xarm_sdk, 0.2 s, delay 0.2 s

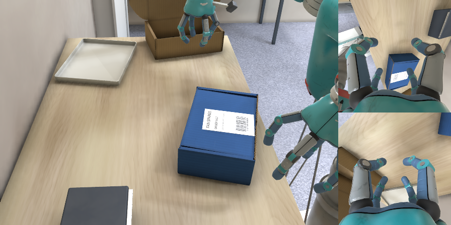R 410 -316 139, 0 -2 -100, 99 11 0, 50, tips 0 -31 123, 32 0 123, 0 32 123, -32 0 123. L 410 213 168, 36 -10 -93, 82 51 26, 90, tips 0 51 124, 51 0 123, 0 -51 123, -52 0 124. Base. Camera 698 552 573, -18 -77 -61, -97 23 0
right.set_servo_cartesian([409.8, -315.9, 139.1, 180.0, 1.4, 96.3])
right.set_gripper_position(335)
right.move_thumb(0.0, -31.4, 123.2)
right.move_index(31.5, 0.0, 122.9)
right.move_middle(0.0, 31.7, 123.0)
right.move_ring(-31.7, 0.0, 122.9)
left.set_servo_cartesian([410.0, 212.7, 167.7, 164.3, 15.7, 117.6])
left.set_gripper_position(603)
left.move_thumb(0.0, 51.5, 123.5)
left.move_index(51.2, 0.0, 123.4)
left.move_middle(0.0, -51.4, 123.3)
left.move_ring(-51.6, 0.0, 123.5)
base.move(0.0, 0.0, 0.0)

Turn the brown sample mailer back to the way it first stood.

right.set_servo_cartesian([413.2, -367.0, 139.3, 180.0, 1.3, 78.8])
right.move_thumb(0.0, -31.4, 122.9)
right.move_index(32.0, 0.0, 123.0)
right.move_middle(0.0, 32.2, 123.1)
right.move_ring(-32.4, 0.0, 123.3)
left.set_gripper_position(604)
left.move_thumb(0.0, 51.6, 123.5)
left.move_index(51.5, 0.0, 123.4)
left.move_middle(0.0, -51.4, 123.2)
left.move_ring(-52.0, 0.0, 123.5)
